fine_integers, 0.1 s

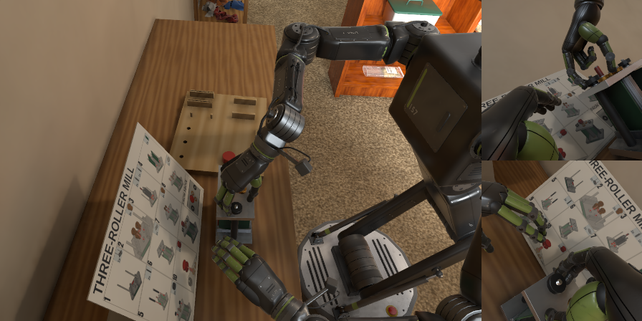R 559 88 159, 0 0 -100, 94 35 0, 44, tips 16 20 124, 26 81 126, 7 77 126, -10 40 66, -21 39 59. L 582 208 106, 44 -67 -60, -42 43 -80, 96, tips 15 12 123, 21 -106 124, 4 -106 125, -13 -107 122, -28 -104 102. Base. Camera 668 554 839, -15 -65 -74, -99 16 5
55916,8823,15923,17908,25766,19,4425,1594,1972,12430,2592,8089,12596,662,7707,12575,-971,4028,6592,-2147,3944,5935,58186,20773,10622,-8926,24796,-12922,9600,1502,1200,12308,2110,-10568,12423,401,-10622,12529,-1254,-10689,12155,-2815,-10438,10221,0,0,0

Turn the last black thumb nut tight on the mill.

56779,9018,15846,18031,25687,-90,3876,1475,1925,12436,2351,7405,12550,606,7246,12479,-975,4026,6596,-2130,3945,5944,58124,20555,10682,-8917,24802,-12901,9600,1499,1194,12310,2112,-10563,12425,401,-10616,12531,-1257,-10692,12153,-2816,-10435,10224,4,-1,-12
